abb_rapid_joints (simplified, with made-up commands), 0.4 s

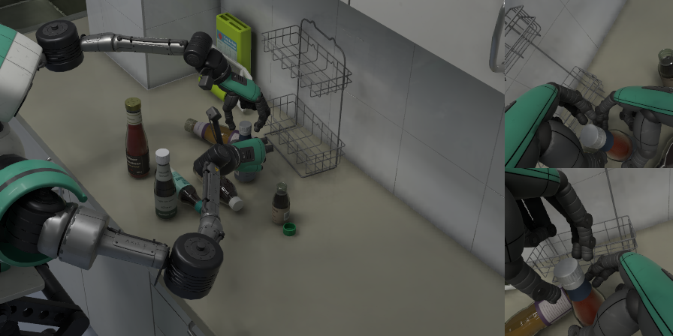R joints 74 44 -76 102 27 -41 121, 637 -38 96, 33 75 -57, 92 -40 0, 61, tips 15 9 124, 24 85 125, 6 85 125, -10 40 66, -21 39 60. L joints 105 16 -89 68 82 -60 21, 641 -38 160, 0 -1 -100, -83 56 0, 42, tips 15 -17 124, 23 -74 125, 7 -75 125, -10 -40 62, -22 -40 56. Torso joints 225. Camera -303 -1362 1287, 47 64 -61, 81 -58 1
T_ROB_R: MoveAbsJ [74.3,44.2,-76.2,101.8,27.1,-40.9,120.6], v10, fine, tool0;
T_ROB_R: g_MoveTo 60.6;
T_ROB_R: Set_thumb [15.2,9.4,124.1];
T_ROB_R: Set_index [23.5,85.1,125.4];
T_ROB_R: Set_middle [6.3,84.8,125.2];
T_ROB_R: Set_ring [-9.9,40.1,66.3];
T_ROB_R: Set_little [-20.9,38.8,59.7];
T_ROB_L: MoveAbsJ [104.8,16.2,-88.8,68.2,82.3,-59.7,21.0], v10, fine, tool0;
T_ROB_L: g_MoveTo 42.1;
T_ROB_L: Set_thumb [15.1,-17.3,124.3];
T_ROB_L: Set_index [23.4,-74.0,125.5];
T_ROB_L: Set_middle [6.8,-74.8,125.3];
T_ROB_L: Set_ring [-10.1,-40.4,62.4];
T_ROB_L: Set_little [-21.6,-39.6,55.9];
Set_torso [224.6];

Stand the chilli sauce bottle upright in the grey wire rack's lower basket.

T_ROB_R: MoveAbsJ [74.2,43.9,-76.1,101.5,26.7,-41.0,120.7], v10, fine, tool0;
T_ROB_R: Set_thumb [15.4,9.0,124.1];
T_ROB_R: Set_index [23.6,84.9,125.4];
T_ROB_R: Set_middle [6.3,84.6,125.2];
T_ROB_R: Set_ring [-10.8,40.2,66.0];
T_ROB_R: Set_little [-20.9,39.6,59.1];
T_ROB_L: MoveAbsJ [104.7,16.2,-88.8,68.3,82.2,-59.7,21.0], v10, fine, tool0;
T_ROB_L: g_MoveTo 39.9;
T_ROB_L: Set_thumb [14.9,-19.5,124.2];
T_ROB_L: Set_index [23.4,-74.4,125.5];
T_ROB_L: Set_middle [6.8,-74.4,125.0];
T_ROB_L: Set_ring [-10.1,-40.4,65.8];
T_ROB_L: Set_little [-20.9,-39.6,59.4];
